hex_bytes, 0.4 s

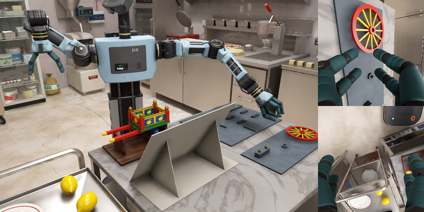R -508 280 1165, 0 100 0, 96 0 28, 112, tips 19 -66 131, 19 66 131, -19 66 131, -19 -66 131. L 574 535 1201, 63 64 -44, 37 -74 -56, 22, tips 19 11 131, 19 -27 131, -19 -24 131, -19 14 131. Base. Camera 645, -1 37 93, 100 2 0

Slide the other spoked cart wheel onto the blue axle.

7FC803800807801800000800800800800800800800800800800800800896779A5A78082F600CE6800800800800800800800800800800800800800800800
